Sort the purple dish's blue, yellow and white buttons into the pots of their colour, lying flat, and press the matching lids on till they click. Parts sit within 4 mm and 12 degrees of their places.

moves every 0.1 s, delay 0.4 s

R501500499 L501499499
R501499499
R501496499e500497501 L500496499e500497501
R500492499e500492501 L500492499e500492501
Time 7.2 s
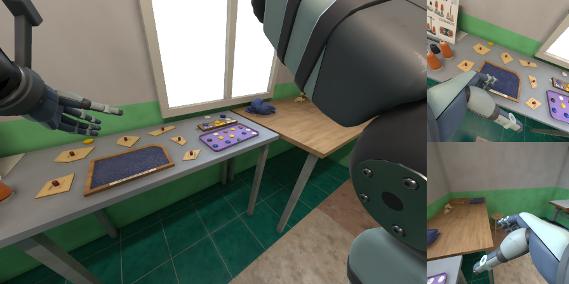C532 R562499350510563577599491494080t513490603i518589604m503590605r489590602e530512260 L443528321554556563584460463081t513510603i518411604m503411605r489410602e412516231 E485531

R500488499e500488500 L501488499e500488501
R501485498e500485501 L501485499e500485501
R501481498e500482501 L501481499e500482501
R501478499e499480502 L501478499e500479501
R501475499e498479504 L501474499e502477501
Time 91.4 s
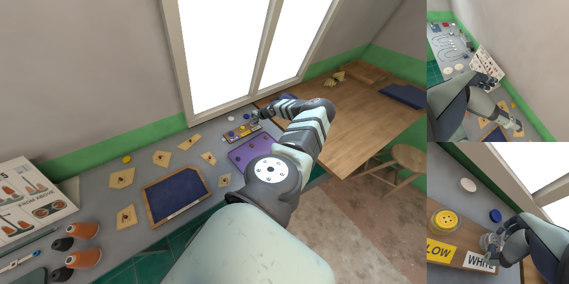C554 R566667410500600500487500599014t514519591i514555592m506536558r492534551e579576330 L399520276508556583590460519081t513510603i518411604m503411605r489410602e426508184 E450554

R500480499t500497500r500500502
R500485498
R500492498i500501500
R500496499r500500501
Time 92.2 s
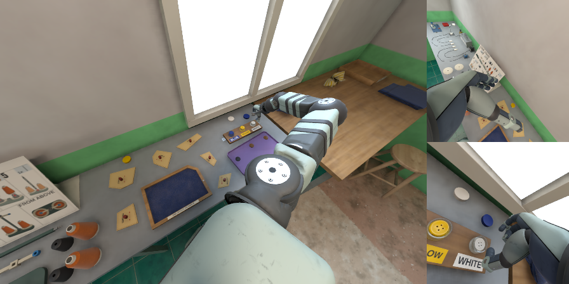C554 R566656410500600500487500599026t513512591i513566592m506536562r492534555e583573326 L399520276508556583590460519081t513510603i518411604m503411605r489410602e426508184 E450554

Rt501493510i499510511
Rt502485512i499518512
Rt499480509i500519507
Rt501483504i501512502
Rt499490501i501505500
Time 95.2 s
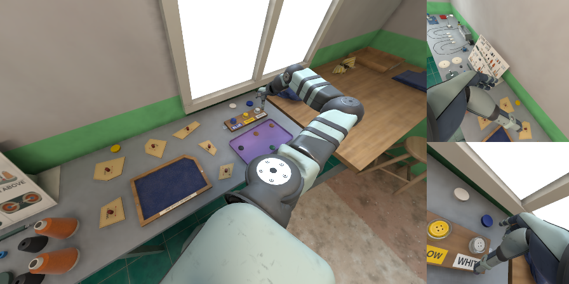C554 R566628411500600500487500599060t513489603i513589604m506536562r492534556e587568321 L399520276508556583590460519081t513510603i518411604m503411605r489410602e426508184 E450554

R496498500501503503500t500503501i500499500
R490495503501507506500t500506501i500496501
R484495505502510509500t500509501i500493501
R479497507503513512500t500511500i500491501
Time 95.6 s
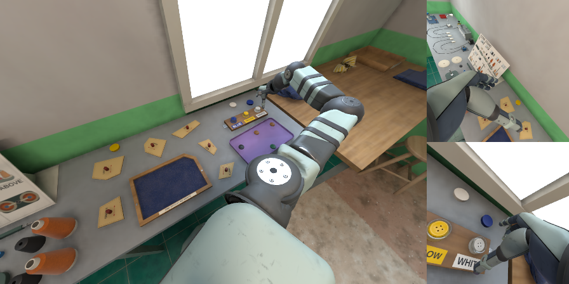C554 R566626411500600500487500599060t513489603i513589604m506536562r492534556e587568321 L400520276508556583590460519081t513510603i518411604m503411605r489410602e426508184 E450554

R477499507503514513500t500511500i500489501
R476500508503515513500t500504500i500494500
R477502507503514513500t500504500i500495500
R479505507504514513500t500504500i500498500
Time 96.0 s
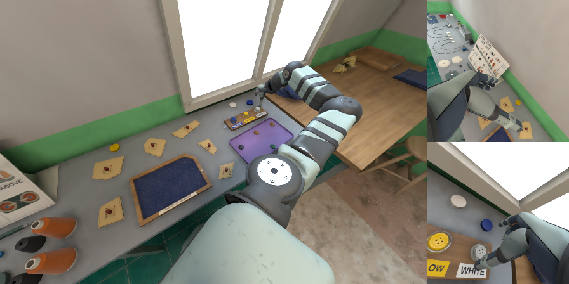C554 R562625412492600502495498600053t513495604i513585605m506536562r492534556e587569322 L400520276508556583590460518081t513510603i518411604m503411605r489410602e426508184 E450554

R481511506504515513500t500509500i500495501m500500499r500500498
R482515505503515513500t500501500i500499500m500500501r499500500
R483518504503514513500t500503500i500495500m499500500r500500499
R484519504503514513500t500497500i500501499m500500501r500500501
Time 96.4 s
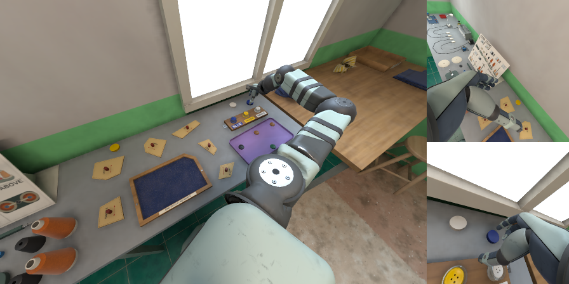C554 R552625416475596510517494598039t513504604i513575605m506536562r492534556e585570324 L400520276508556583590460519081t513510603i518411604m503411605r489410602e426508184 E450554

R484519504503514513500
R485518504503514512500
R488514503503511510500
R491510501502508507500
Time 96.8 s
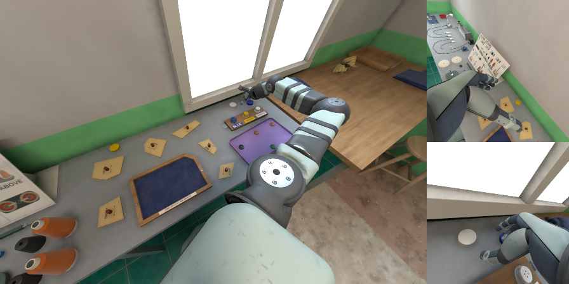C554 R544631420461590521538495592033t513508605i513572606m505536562r491534555e584572325 L400520276508556583590460519081t513510603i518411604m503411605r489410602e426508184 E450554

R496505500501505504500
R498501499
hold
hold
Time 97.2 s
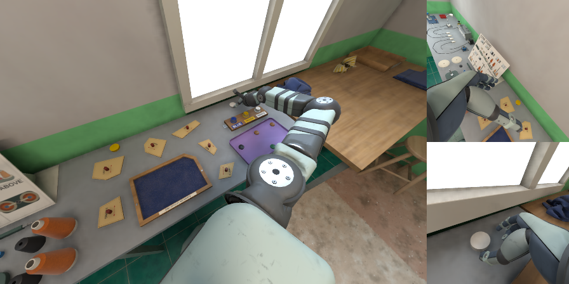C554 R537639422452581533555499583035t513507605i513573605m506536562r492534556e580574329 L400520276508556583590460519081t513510603i518411604m503411605r489410602e426508184 E450554

R495503504t500503500i500495500
R490508508t500505500i500494500
R491509506i500494500
R496506502t500504500i500495500
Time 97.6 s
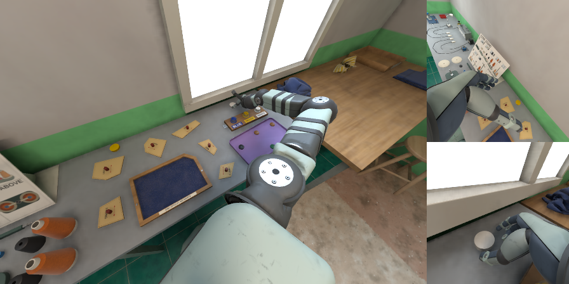C554 R536640423450579536559500581035t513507605i513573605m506536562r492534556e579574330 L400520276508556583590460519081t513510603i518411604m503411605r489410602e426508184 E450554

R500502499t500504500i500495500
hold
Rt499500500i500500501
R500499499t500505500i500495500m500500499r500500499
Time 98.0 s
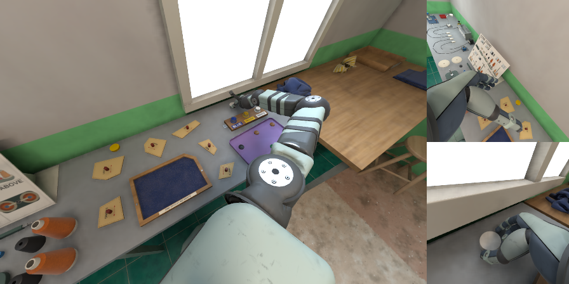C554 R533643425450579536559500581029t513510605i513568605m506536562r492534556e576576333 L400520276508556583590460519081t513510603i518411604m503411605r489410602e426508184 E450554

Rt501511499i501489499m500500497r500500497
Rt501514498i501486497
R500497499m500500497
R501495498t501516497i502485497m500500497r500500498
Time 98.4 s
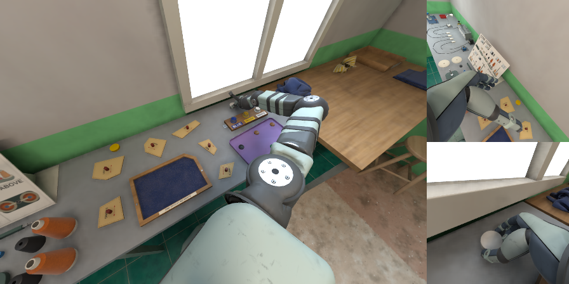C554 R533644425450579536559500581026t513512605i513565605m506536562r492534556e576576333 L400520276508556583590460518081t513510603i518411604m503411605r489410602e426508184 E450554

R507490496r500500498
R515485492m500500497r500500498
R525478488i501485497r500500498
R533473484
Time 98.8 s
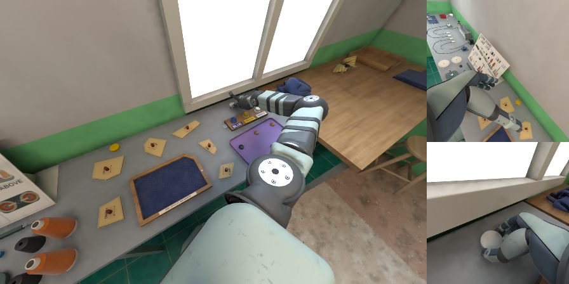C554 R533644425450579536559500581024t513513605i513563605m506536559r492534553e576576333 L400520276508556583590460519081t513510603i518411604m503411605r489410602e426508184 E450554

R541476481m500500498r500500498e527491471
R545484479e525489469
R546492478
R543497480m500501498r500501498
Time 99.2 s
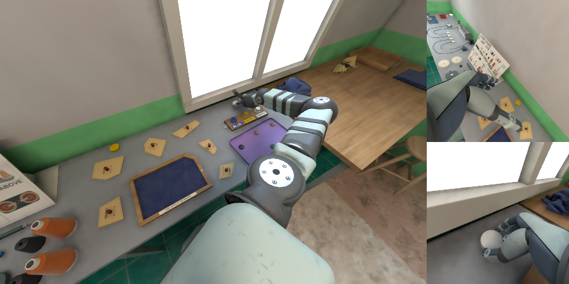C554 R539638423450579536559500581023t513514605i514564605m506536556r492534551e581574328 L400520276508556583590460519081t513510603i518411604m503411605r489410602e426508184 E450554

R534502484
R523504489
R511503494
Rr500501500
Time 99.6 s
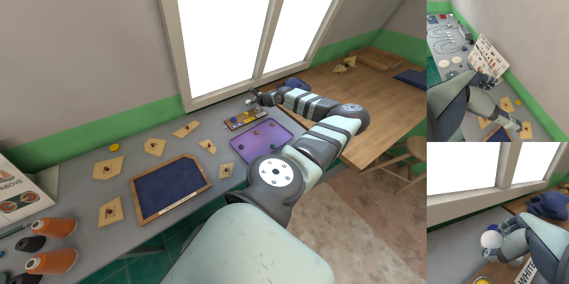C554 R557631415450579536559500581023t513514605i513564605m506536554r492534549e592570315 L400520276508556583590460518081t513510603i518411604m503411605r489410602e425508184 E450554

hold
hold
R500503499
R500507499
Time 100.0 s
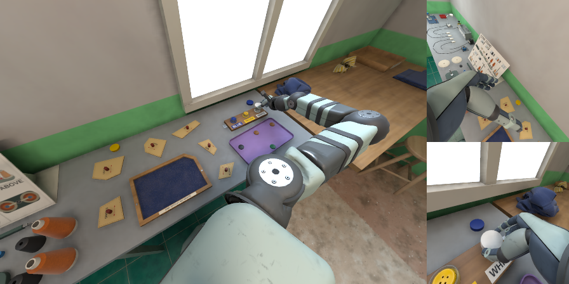C554 R567633410450579536559500581024t513514605i513564605m506537553r492535547e595569309 L399520276508556583590460519081t513510603i518411604m503411605r489410602e425509184 E450554

R500507499
R500504499
hold
R500500498
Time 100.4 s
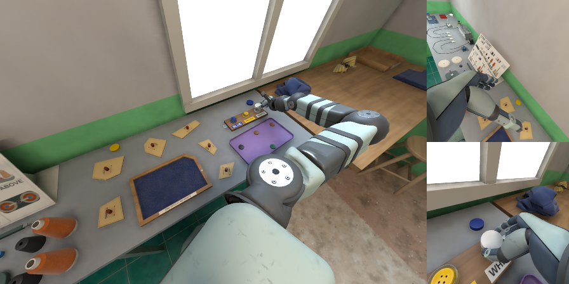C554 R567634410450579536559500581024t513514605i513564605m506537553r492536547e595569309 L399520276508556583590460519081t513510603i518411604m503411605r489410602e425508184 E450554

hold
hold
R500499499t500511498i501488498
Rt500504500i500496500
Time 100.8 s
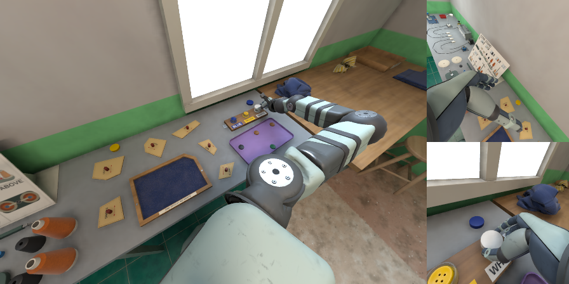C554 R567636410450579536559500581024t513514605i513563605m506537553r492536547e595570310 L399520276508556583590460519081t513510603i518411604m503411605r489410602e425508184 E450554

Rt500499500i500501500
hold
Rt500499500i500501500
hold
Rt500497500i500503500
